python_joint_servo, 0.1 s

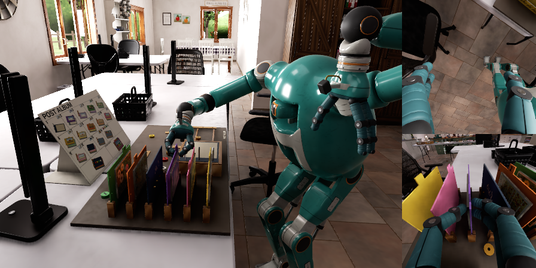R joints 70 45 -43 99 -103 33 -106, 595 39 883, 39 84 -37, 91 -42 0, 7, tips 0 -13 146, 12 12 146, -12 11 147. L joints 85 129 -42 120 -56 96 -66, 319 424 1053, 0 0 -100, 0 -100 0, 126, tips 0 75 145, 12 -74 147, -12 -74 147. Torso joints 394. Base. Camera 826 863 1275, -33 -87 -35, -94 35 1
right.servo_j([1.228, 0.792, -0.754, 1.726, -1.800, 0.576, -1.848])
right.gripper.move(0.007)
right.move_thumb(0.000, -0.013, 0.146)
right.move_index(0.012, 0.012, 0.146)
right.move_middle(-0.012, 0.011, 0.147)
left.servo_j([1.489, 2.258, -0.734, 2.094, -0.969, 1.677, -1.153])
left.gripper.move(0.126)
left.move_thumb(0.000, 0.075, 0.145)
left.move_index(0.012, -0.074, 0.147)
left.move_middle(-0.012, -0.074, 0.147)
torso.move(0.394)
base.move(0.000, 0.000, 0.000)

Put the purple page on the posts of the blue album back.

right.gripper.move(0.000)
right.move_thumb(0.000, -0.008, 0.144)
right.move_index(0.012, 0.007, 0.146)
right.move_middle(-0.012, 0.007, 0.146)
